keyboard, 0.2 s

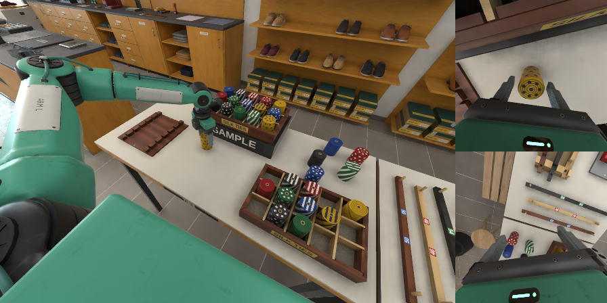R 661 301 321, -1 100 0, -4 0 -100, 110. L -97 508 542, 0 100 1, 59 1 -81, 70. Base. Camera 563, 0 74 67, 100 0 0

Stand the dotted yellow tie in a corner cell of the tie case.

L> a1 x30
